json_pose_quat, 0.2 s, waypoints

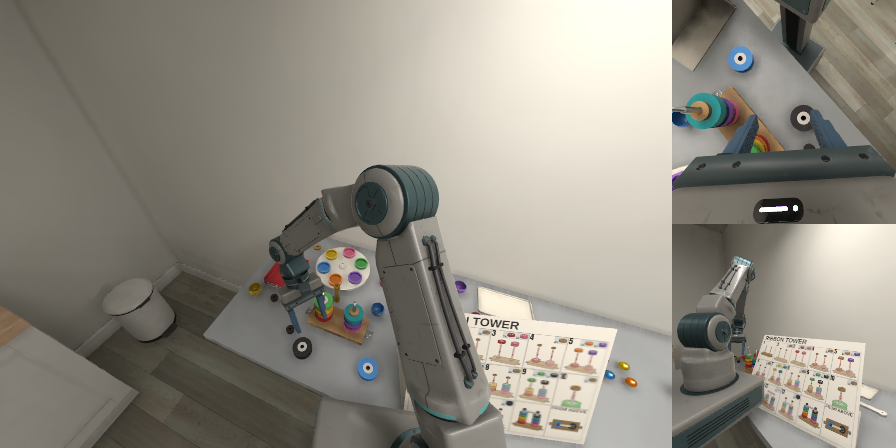R 344 277 133, -35 -29 -89, -63 77 0, 70. Base. Camera 7 162 780, 75 10 -65, 13 -99 0
{"arm": {"position": [0.344, 0.277, 0.133], "rotation": [0.222, 0.327, -0.915, 0.080], "gripper": 0.070}, "base": [0.000, 0.000, 0.000]}

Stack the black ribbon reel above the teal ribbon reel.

{"arm": {"position": [0.324, 0.294, 0.098], "rotation": [0.221, 0.339, -0.911, 0.083]}}
